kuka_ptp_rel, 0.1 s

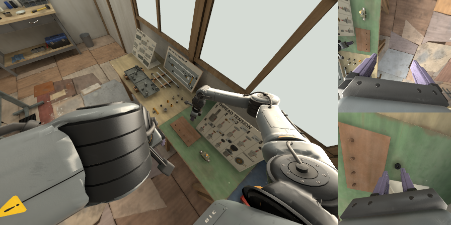R joints 47 59 -72 77 -66 -15 -104, 441 -452 71, -1 0 -100, 42 -91 0, 34. L joints 139 7 -104 117 -59 39 -155, 319 -31 490, 0 0 -100, 0 100 0, 94. Torso joints 622. Base. Camera 214 -40 879, 41 -30 -86, -60 -80 0

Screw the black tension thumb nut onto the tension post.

R: PTP_REL {A1 -0.45, A2 -0.77, A3 -0.37, A4 -1.80, A5 1.14, A6 0.32, A7 -1.15}
